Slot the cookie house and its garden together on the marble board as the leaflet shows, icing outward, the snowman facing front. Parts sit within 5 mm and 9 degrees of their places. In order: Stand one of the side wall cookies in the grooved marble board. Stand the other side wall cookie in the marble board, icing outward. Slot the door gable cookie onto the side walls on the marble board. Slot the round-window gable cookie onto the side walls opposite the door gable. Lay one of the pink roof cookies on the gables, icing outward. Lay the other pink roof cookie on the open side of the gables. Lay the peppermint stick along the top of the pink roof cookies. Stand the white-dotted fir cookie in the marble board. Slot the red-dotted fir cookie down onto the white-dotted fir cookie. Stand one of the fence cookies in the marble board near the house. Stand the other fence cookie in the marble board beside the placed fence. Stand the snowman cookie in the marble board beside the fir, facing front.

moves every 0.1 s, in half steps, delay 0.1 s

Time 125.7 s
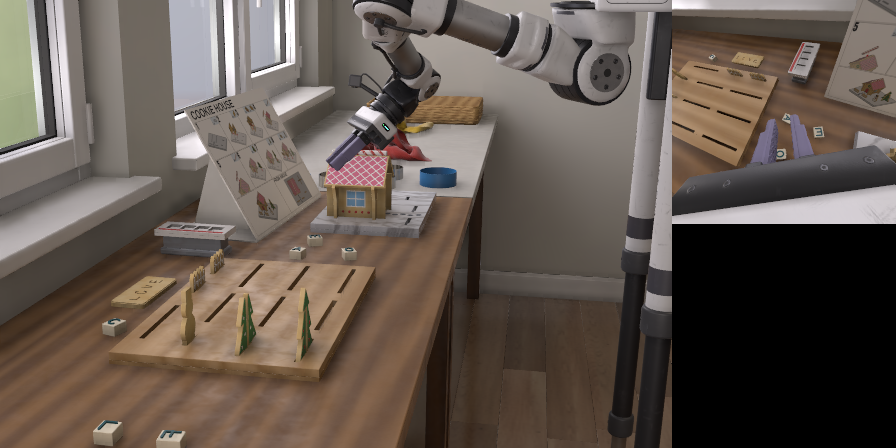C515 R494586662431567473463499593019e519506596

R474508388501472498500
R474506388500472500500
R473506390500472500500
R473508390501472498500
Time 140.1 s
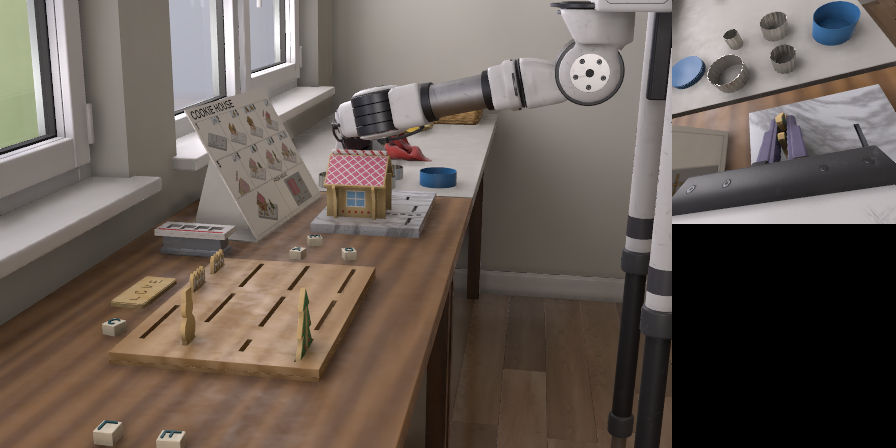C515 R513614776514570570598500480015e517556647

hold
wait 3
R498496499
R498490496
R498476489
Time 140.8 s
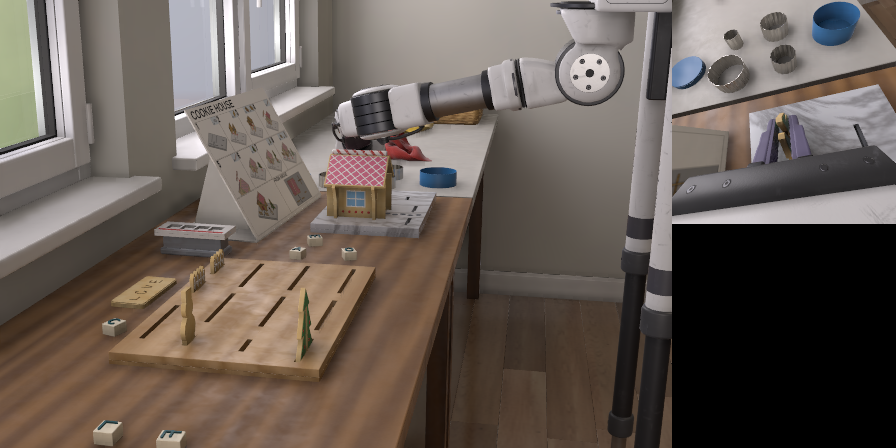C515 R513613776514570570598500480016e517556647

R496464483
R495448478
R494438472
R487432465498494499500
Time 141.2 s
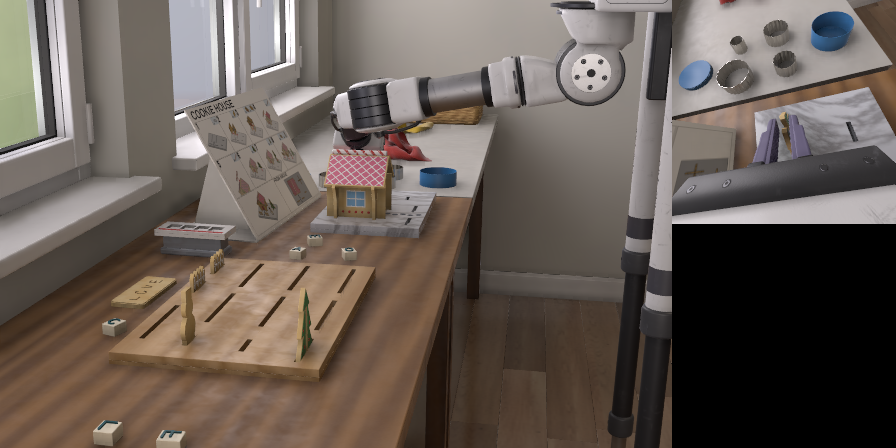C515 R512605772514569570598500480016e514550641

R480432457498488499500
R470436443500480500500
R463444431500472500500
R457454423500466500500
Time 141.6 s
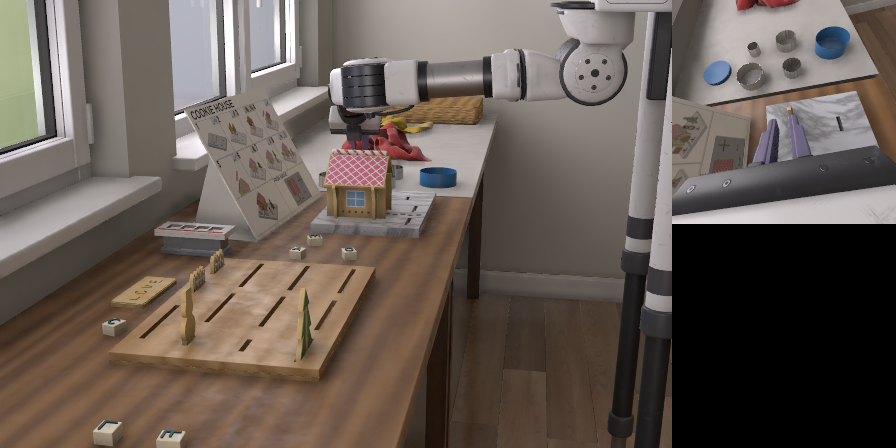C515 R507591761506570571600500492016e511538628

R454464419500464500500
R452474415500462500500
R453482413500460500500
R453490413500460500500
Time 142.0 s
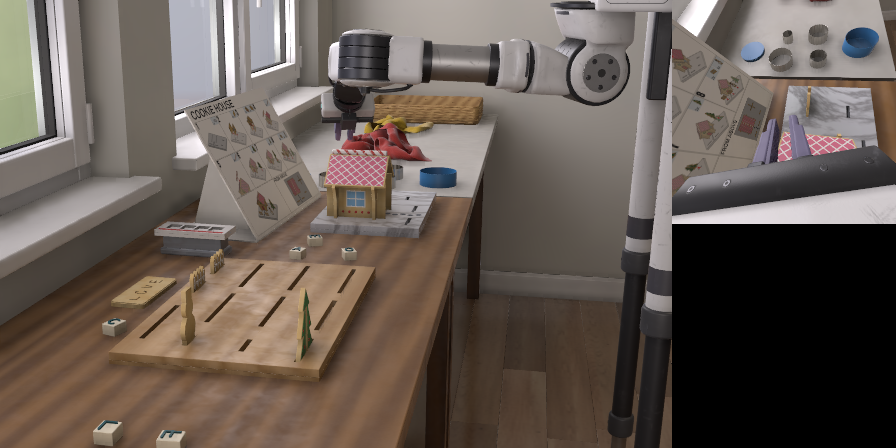C515 R498583743487570570598500519016e512528611

R456496413498462499500
R458498414498462499500
R459502412500460500500
R460504410500460500500
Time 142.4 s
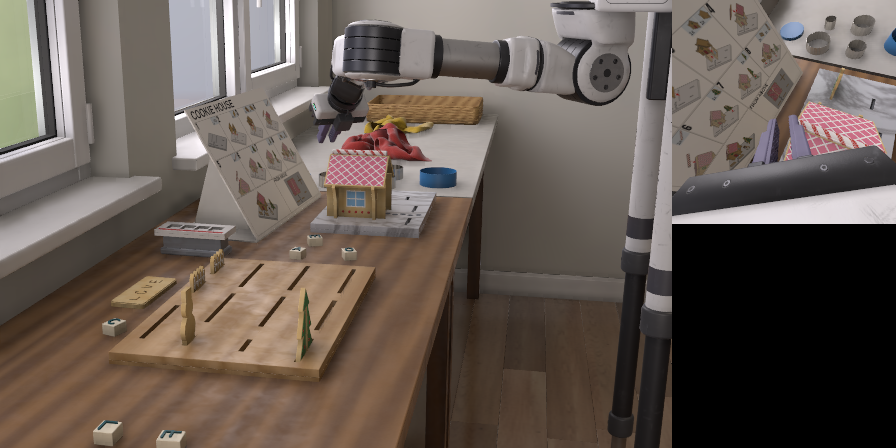C515 R489582725468570563589500546016e514527597

R461506409500462500500e519500441
R464506408500462500500
R466506407500462500500
R469504407498460499500
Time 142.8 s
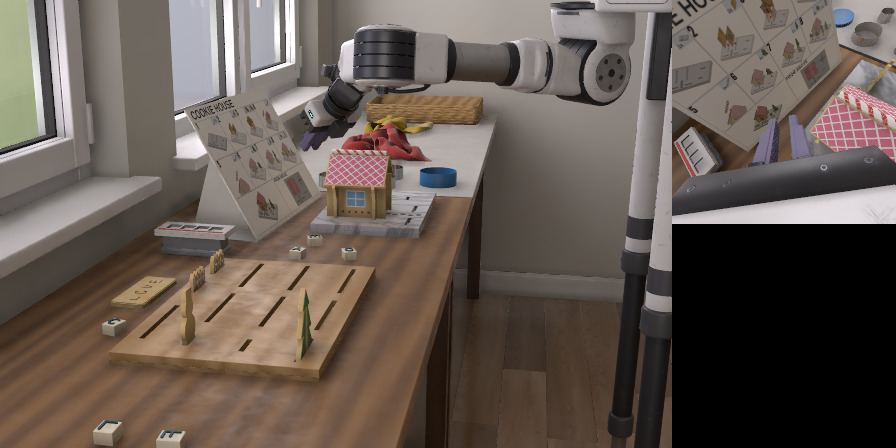C515 R481584705451570552572499569016e519529584

R472504406498460499500
R475504406500462500500e523502456
R476506404499462502500e524496458
R479506403497462501500
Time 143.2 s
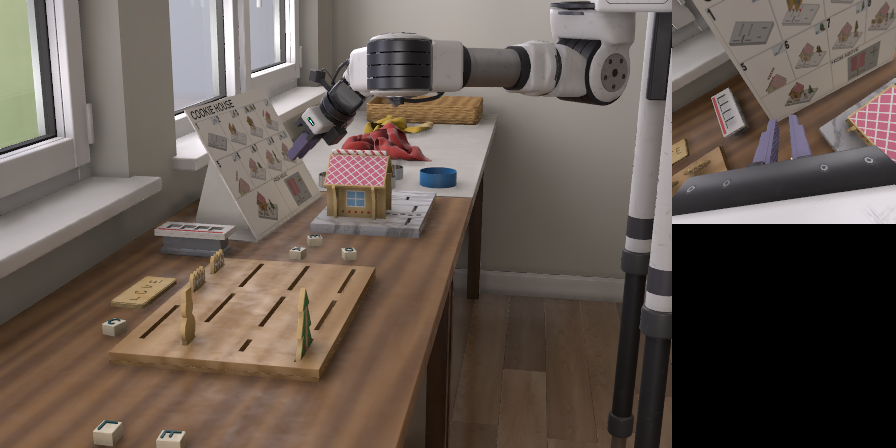C515 R475584685439570536550499587016e524529574

R481506403498460499500
R484504402500460500500
R487506402500462500500e527500465
R490506401500462500500e528496468
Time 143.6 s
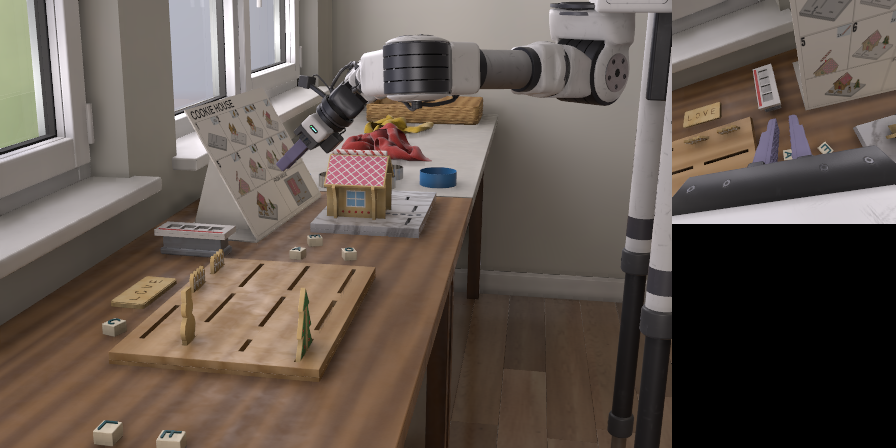C515 R471586664431571516523500597016e530530566

R492504400500460500500
R497504401500460500500
R498504399498462499500
R501506398498462499500
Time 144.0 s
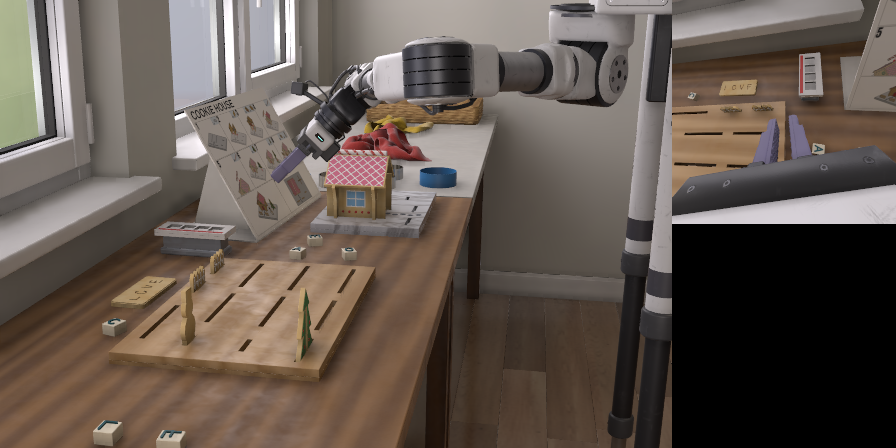C515 R470587642429571496494499600016e536531558

R504506401500462500500e532498468
R507504400500462500500
R508504398498460499500
R511506398498460499500
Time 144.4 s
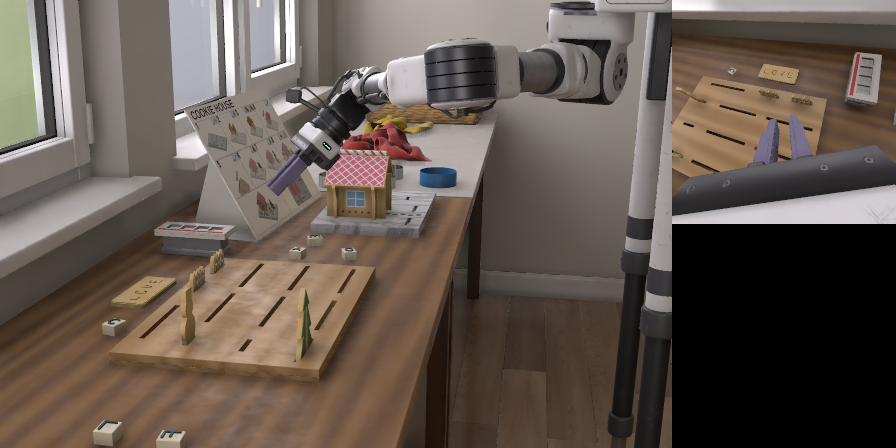C515 R471588620433571477466500594016e544531551

R513506397500462500500
R516504396500462500500
R518504398500460500500e538498474
R520504399500460500500
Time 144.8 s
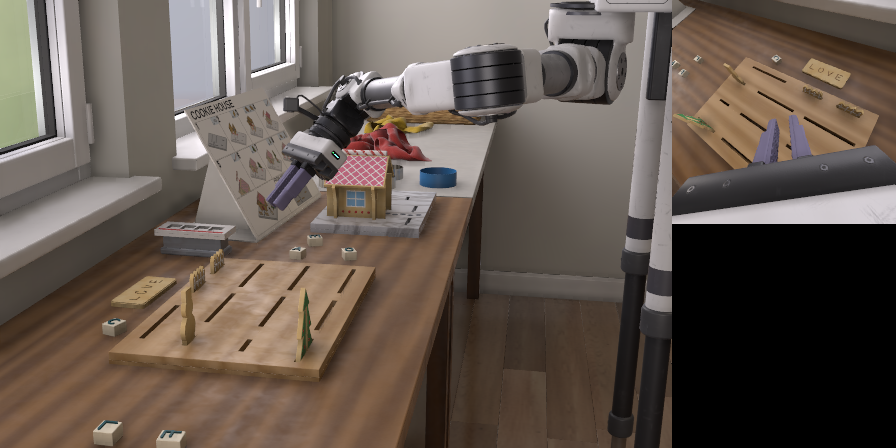C515 R474589598443571459441500581016e552532545

R522504398498462499500
R525504397498462499500
R525506397500462500500
R526506400500460500500
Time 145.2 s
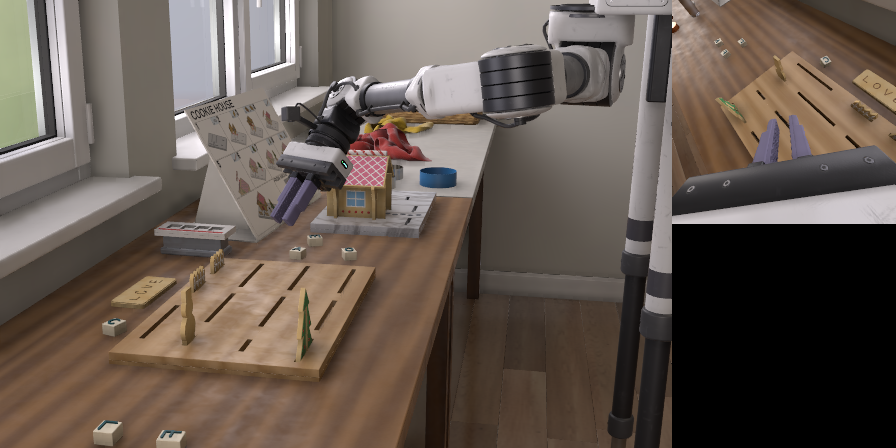C515 R479590577457571444421500561016e561532540

R527504398500460500500
R527506401500462500500e533480485
R526508403500464500500e524466492
R522514414497468501500e519482493
